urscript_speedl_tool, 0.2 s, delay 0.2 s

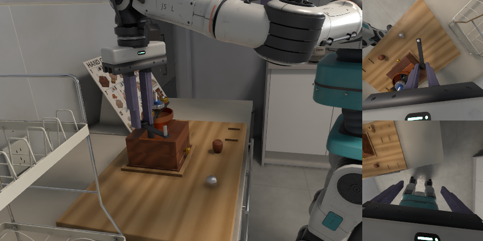R 302 67 1003, 0 100 0, 58 0 81, 128. L -100 235 585, -1 100 0, -74 0 -67, 22. Base. Camera 415, -2 38 93, 100 5 0

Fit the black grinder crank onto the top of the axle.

speedl(in_tool([0.000, 0.000, 0.000, 0.00, 0.00, 0.00]), a=5) # right
rq_move(0) # right
speedl(in_tool([-0.015, -0.023, -0.036, 0.00, -0.02, -0.74]), a=5) # left
rq_move(255) # left
set_base([0.000, 0.000, 0.00])
